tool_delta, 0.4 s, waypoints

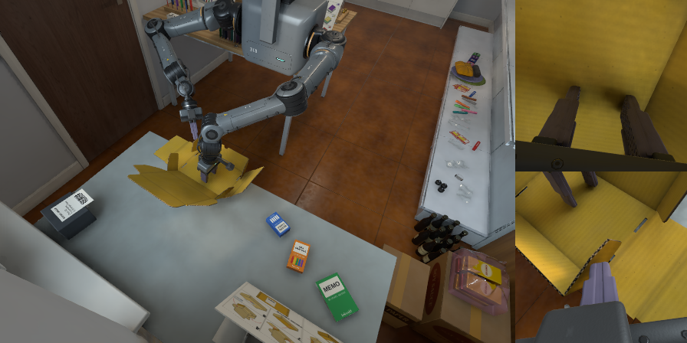R -224 862 851, 20 71 -68, -96 0 -28, 0. L -151 919 685, -13 99 8, -55 0 -84, 46. Base. Camera 1705, 5 79 61, 100 -6 0

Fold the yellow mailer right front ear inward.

R517470518500500500500 L501498507500499500501
